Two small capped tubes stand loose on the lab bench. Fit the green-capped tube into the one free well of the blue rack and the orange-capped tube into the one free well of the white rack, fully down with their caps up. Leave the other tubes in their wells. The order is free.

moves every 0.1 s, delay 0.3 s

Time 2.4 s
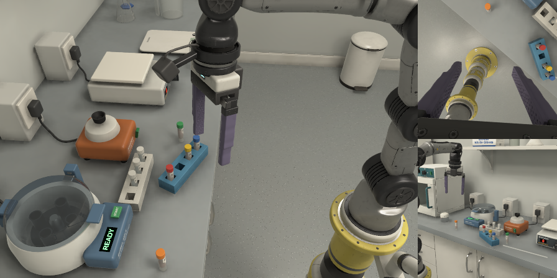C544 R499604356496599489454508589080e574551367

hold
R497506497499499502500
R493516493498498505486
R489527488497497508500
R485534484495496512486
R483538483493495514500
R483538482493495515492
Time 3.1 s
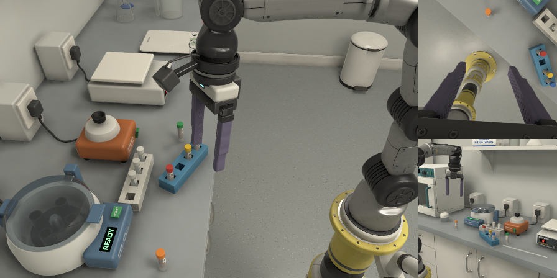C544 R497609354491599487452507587066e575551367

R484537483493495515500
R484537483492495515500
R485536484492495514500
R486534487494496512500
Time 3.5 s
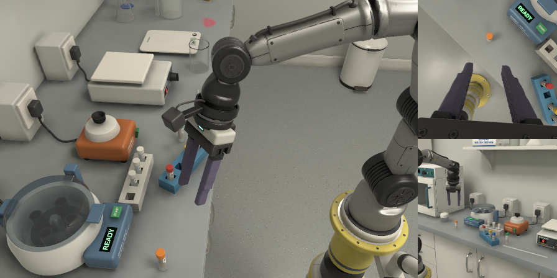C544 R490626346472593476444504583045e578551367

R489527491496497509500
R493519494497498506500
R496511497498499504500
hold
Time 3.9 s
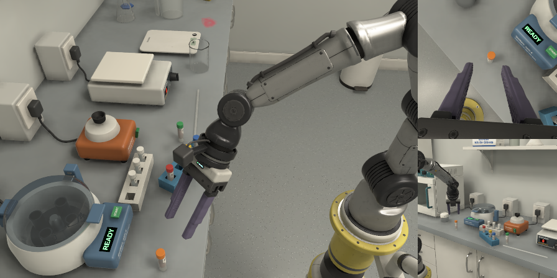C544 R483641340457583465438501579045e575554367

hold
hold
hold
R494510497
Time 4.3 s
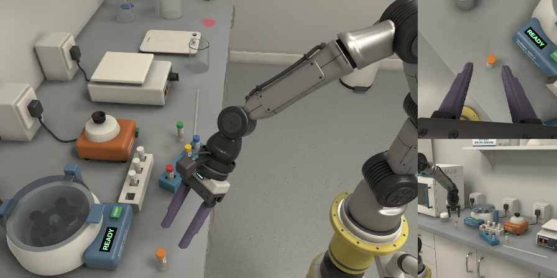C544 R482646339453580463437500578045e572556366

R487521495
R485524494
R486522493
R489518493
R492514494
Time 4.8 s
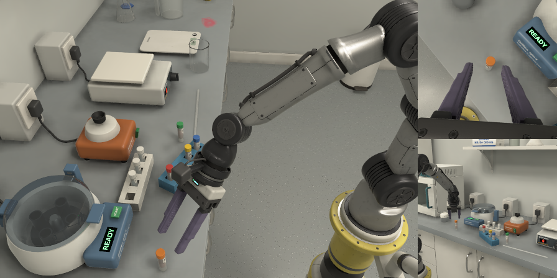C544 R479650338454580463437500578045e568558366

R496508497
hold
R500499500
R500499500500500500469
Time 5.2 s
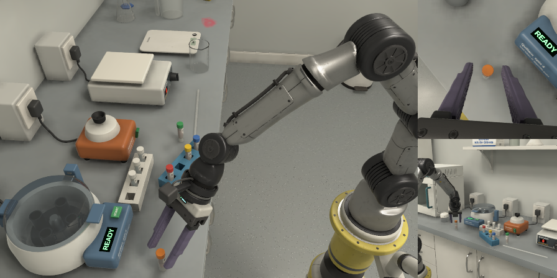C544 R474658335454581463437500578045e560562364

hold
hold
hold
hold
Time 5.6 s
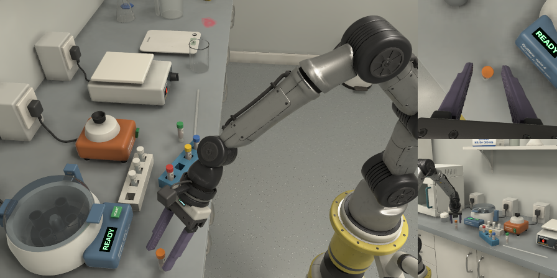C544 R474659335454580463437500578044e559563364

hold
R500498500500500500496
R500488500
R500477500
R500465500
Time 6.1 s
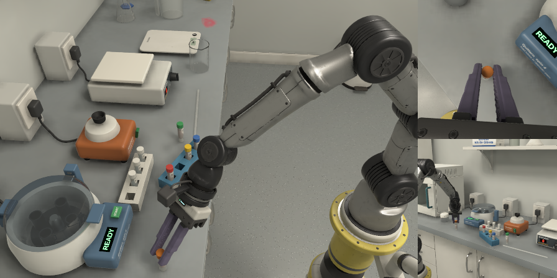C544 R474659335454580463437500578017e559563364

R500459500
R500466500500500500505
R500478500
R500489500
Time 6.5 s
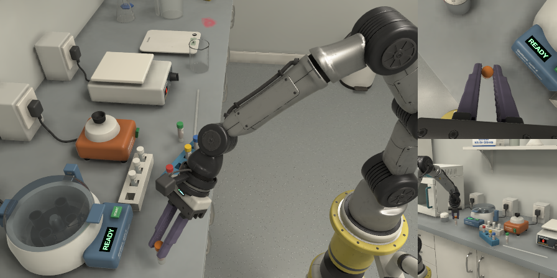C544 R474649335453580463437500578017e563558365

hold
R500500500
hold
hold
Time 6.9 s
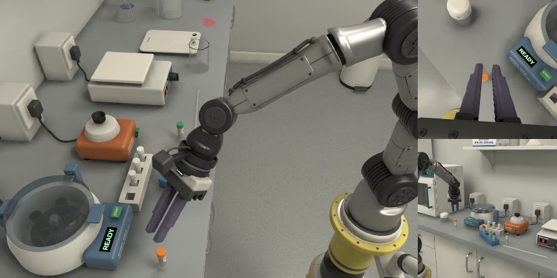C544 R474638335453580463437500578014e568555365

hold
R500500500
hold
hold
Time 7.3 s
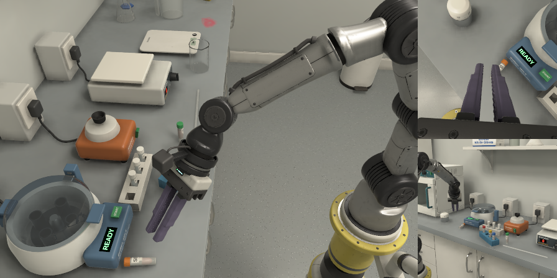C544 R474638335453580463437500578012e568555365

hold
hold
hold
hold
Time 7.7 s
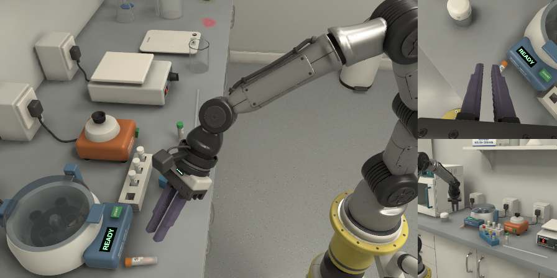C544 R474638335453580463437500578012e568555365

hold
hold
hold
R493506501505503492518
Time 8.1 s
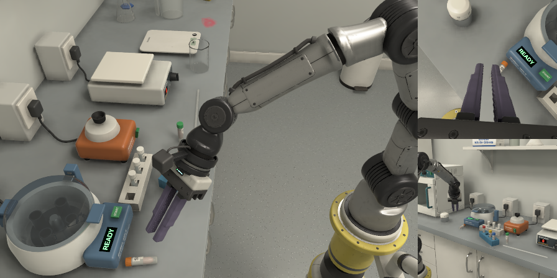C544 R474638335453580463437500578012e568555365

R486513502510507483500
R484516504513510479500
R484516505514511478500
R485517505515511477500
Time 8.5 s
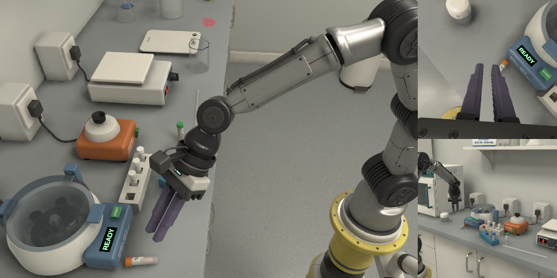C544 R472639335457584466439501579013e565556364

R487518505514511477500
R489520504513510478500
R490522503511508481500
R494521502506505489500
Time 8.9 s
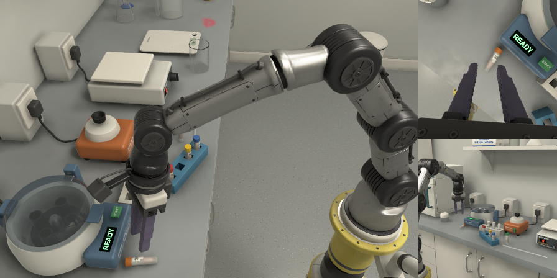C544 R465646337485598489452502588030e544565358

R497517500
R499509500500500500500
hold
R500500500
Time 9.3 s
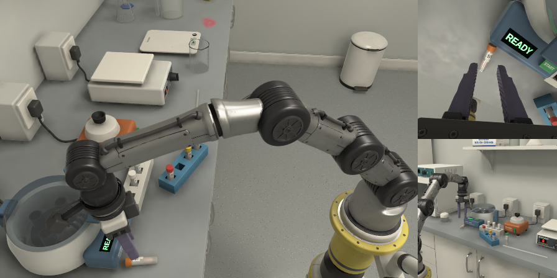C544 R461655339512599504464500593030e524583352

hold
R500501500
R501508500
R502516500
R503519500
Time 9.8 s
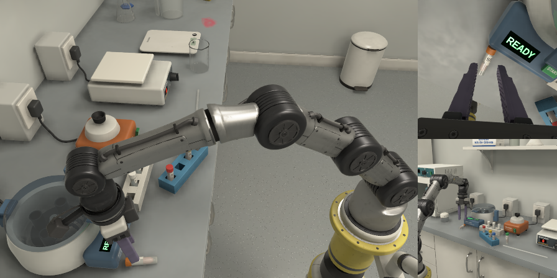C544 R461658339512599504464500593030e524584352

R503518501
R502514501
R501511501
R501509500
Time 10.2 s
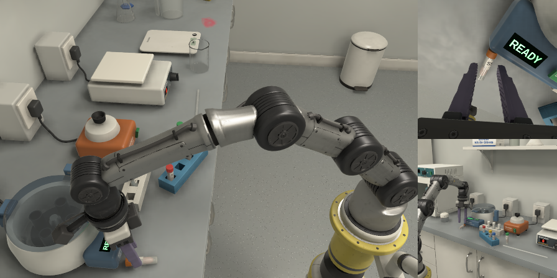C544 R462664339512599504464500593030e523584352

R501507500
R501504500
hold
hold
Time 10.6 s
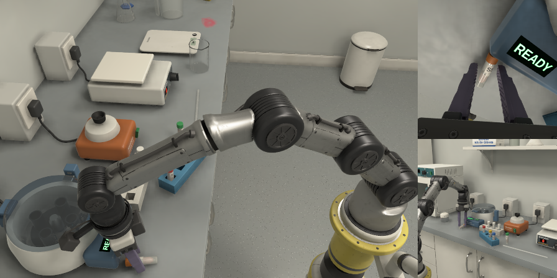C544 R462669339512599504464500593030e523585352

R500500500500500500481
hold
hold
hold
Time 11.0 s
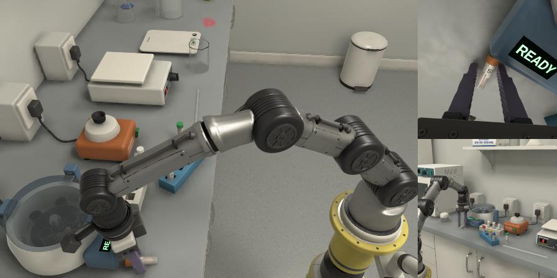C544 R463670339512599504464500593030e523585352

hold
R500500500500500500495
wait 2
R500487500
R499473500500500501500
R498468499496498507500
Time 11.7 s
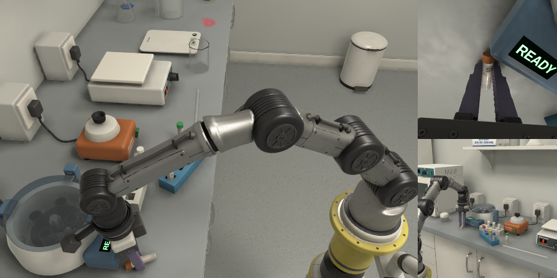C544 R463670339512599504464500593015e523585352

R497470498491497514500
R496472497487496520500
R496475496484495524500
R500477495483494526500
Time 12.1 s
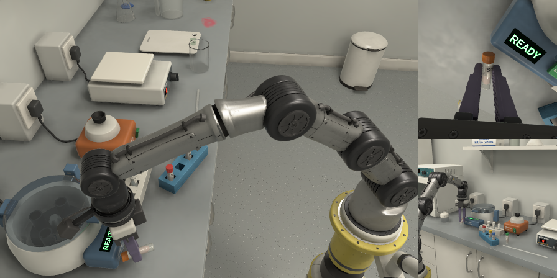C544 R462659339504600500462501592015e527580353

R504481497483494526500
R506489499486495522500
R507497500489496518500e528498511
R507501499490497517500e526509509
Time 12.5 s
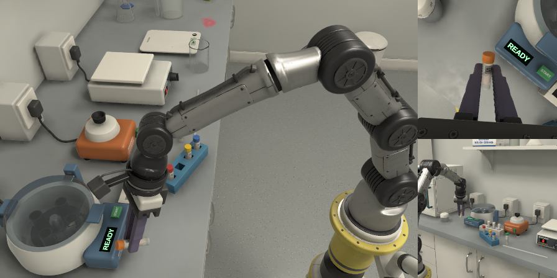C544 R462648337469592476453507588015e546564360

R507502499490497516500e524515508
R507504499490496515500
R507505499490496516500
R507506499489496517500e515526506
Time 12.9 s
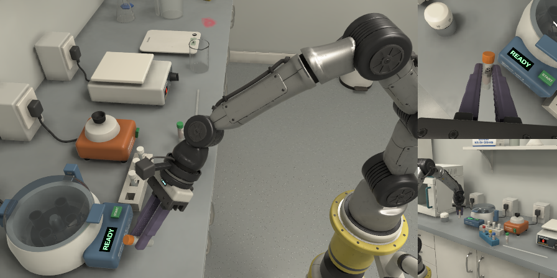C544 R465647337446574460446507584015e560562365

R507509499488496519500e508527506
R508510500487496521500e502532506
R507513500487496521500e492533506
R506518500488496519500e478531507
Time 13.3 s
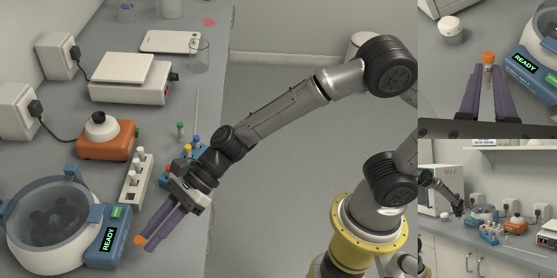C544 R468649336433551446440505580015e568572368

R504519501492498512500e475521505
R502516501e480510503
R500513499500500501500e486504501
R500511499e489504501
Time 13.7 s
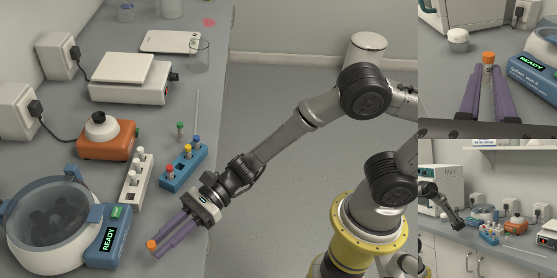C544 R471656336426519436435501576015e564586371

R500507500e493502501
R500503500
hold
hold
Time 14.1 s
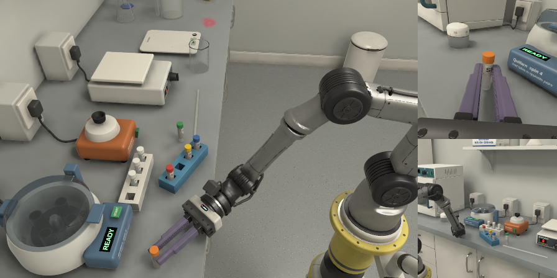C544 R471662336425517435435500576015e558589372

R500500500500500500529
hold
hold
hold
hold
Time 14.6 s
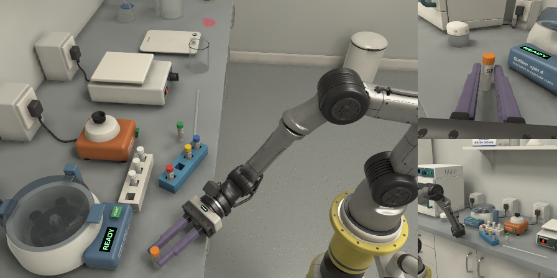C544 R471662336425517436435500576027e557590372

hold
R502498501501500499500
R506492504504500496500
R508488507507500491500
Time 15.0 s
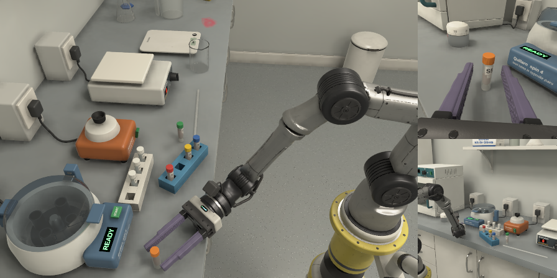C544 R471662336425517436435500576044e557590372

R508489507511501486500
R507489506515502483500
R505489504516502481500
R504489503515502482500
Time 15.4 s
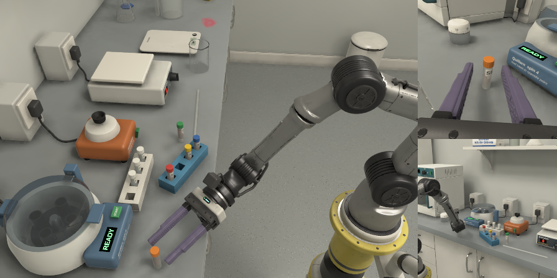C544 R474658338428529438435501576044e562583372

R504490502514502483500
R503490502513502484500
R502489502511502486500
R502489501510501488500
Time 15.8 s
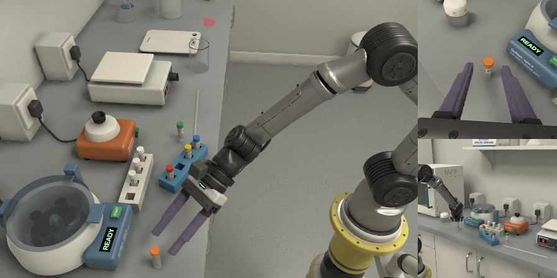C544 R476653340438561450438501578044e569568369

R501492501507501492500
hold
hold
hold
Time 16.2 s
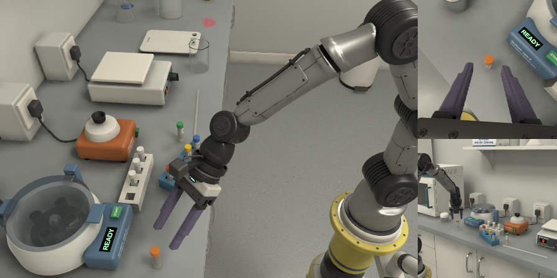C544 R477649341452579463439500580044e567557367

R495508497
R490516493
R489518491
R490516492
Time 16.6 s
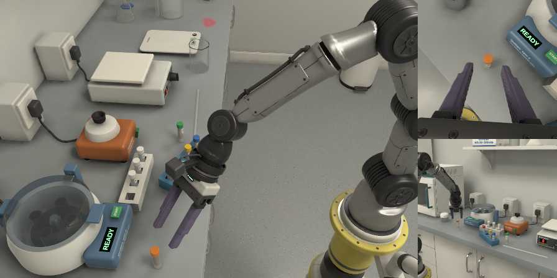C544 R477649341452580464440500580044e566556367

R491514493
R493511495
R496506498
hold
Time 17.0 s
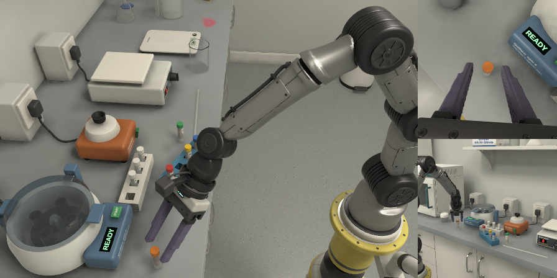C544 R472657337453580464440500580044e559559365

hold
R500500500500500500469
hold
hold
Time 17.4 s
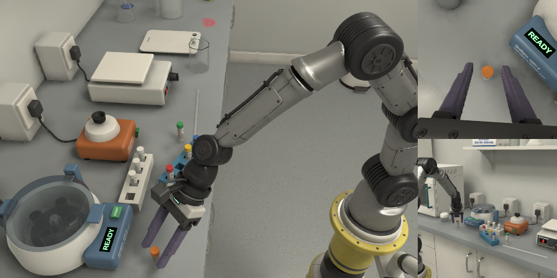C544 R471659336452580464440500580044e556561364

hold
hold
hold
R500498500
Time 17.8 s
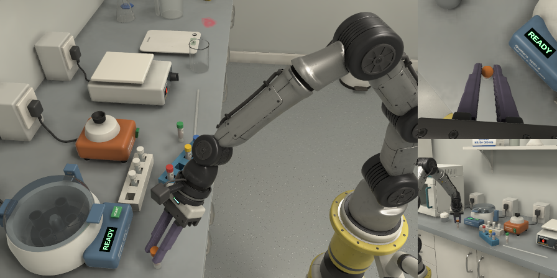C544 R471659336452580464440500580017e556561364

R500488500
R500476500
R500465500
R500459500
R500466500
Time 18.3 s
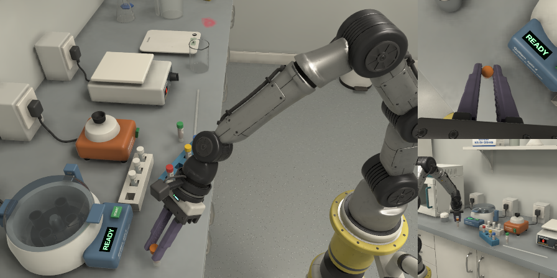C544 R471655336452580464440500580017e557560364

R500478500
R500489500
hold
hold
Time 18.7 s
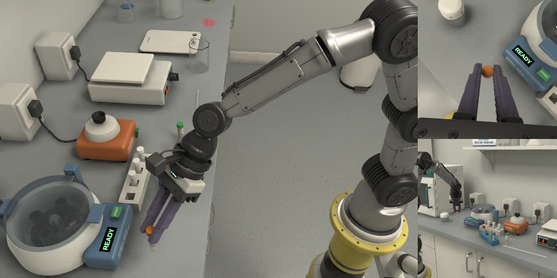C544 R471640336453580464440500580017e564555365

hold
R499498512500504500500
R497496525500509500500
R496497533500513500500
R495499538501516500500
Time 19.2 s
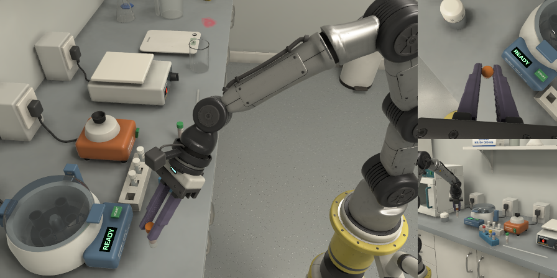C544 R471638336452580464440500580017e565554365

R495501539501516500500
R496502537500515500500
R497503529500512500500
R498503519501507500500
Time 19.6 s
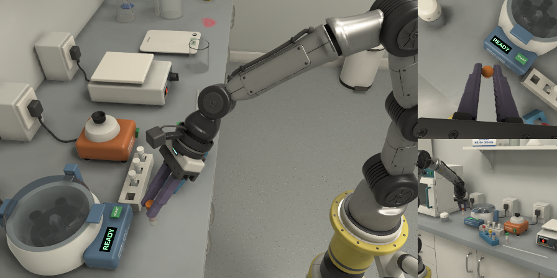C544 R470637348447580471453500588017e568553368

R499502509501503500500
hold
R500500501
hold
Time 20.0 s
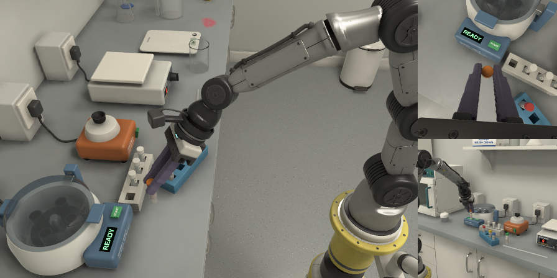C544 R468638363443580483472500596017e568553370

hold
hold
R490500506
R480500513
R474501518
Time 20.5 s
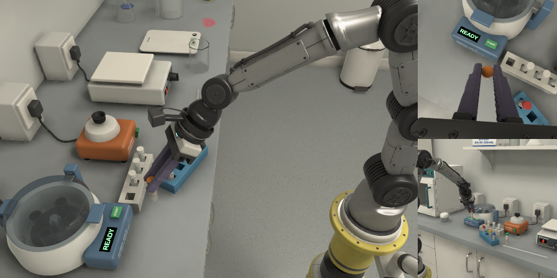C544 R468638364443580484473500596017e568553370

R472502519
R474508518
R479513515
R488516508
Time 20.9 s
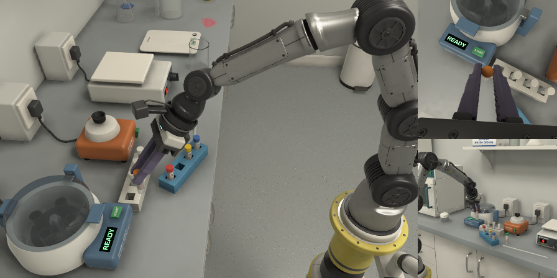C544 R459638370443580484473500596017e562555372

R495518503
R499517501
R500516500
R500515500
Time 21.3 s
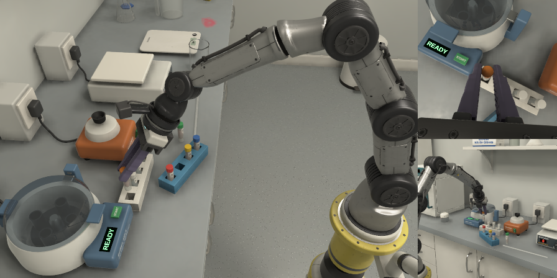C544 R452644376443580484473500596017e552560375

R501514500
R501514500
R500513500
R500512500
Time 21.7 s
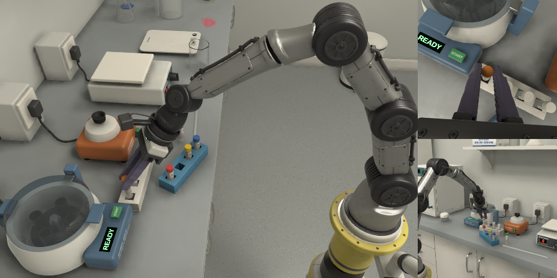C544 R452651376443580484473500596017e549562376

R500509500
R500505500
hold
hold
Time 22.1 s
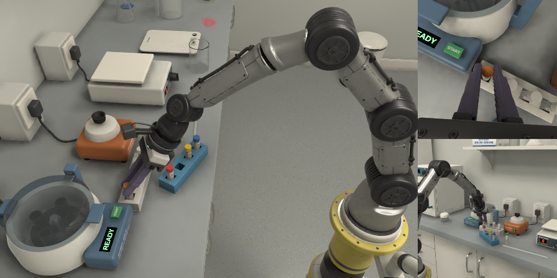C544 R452657376443580484473500596017e547564376

R500501500500500500510
R500501500500500500508
hold
hold
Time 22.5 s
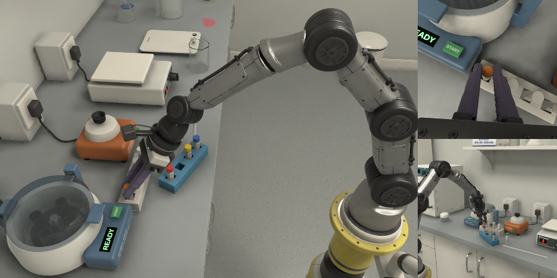C544 R452658376443580484473500596017e546565376

R500498500
R503489501
R507479503500501500505
R513471509500502500500
